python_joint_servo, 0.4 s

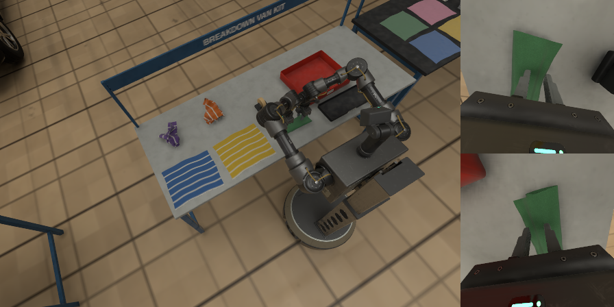R joints 112 5 -118 96 -62 19 92, 519 -60 45, 0 0 -100, -100 4 0, 28. L joints 111 5 -118 94 -63 20 86, 526 64 43, 0 0 -100, 100 -4 0, 28. Torso joints 604. Base. Camera -134 696 1407, 43 -15 -89, -48 -87 -9
right.servo_j([1.960, 0.085, -2.062, 1.670, -1.083, 0.339, 1.611])
right.gripper.move(0.028)
left.servo_j([1.945, 0.089, -2.059, 1.635, -1.098, 0.345, 1.500])
left.gripper.move(0.028)
torso.move(0.604)
base.move(0.000, 0.000, 0.000)

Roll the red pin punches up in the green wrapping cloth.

right.servo_j([1.984, 0.079, -2.046, 1.656, -1.102, 0.371, 1.604])
left.servo_j([1.991, 0.130, -2.037, 1.689, -1.112, 0.334, 1.505])
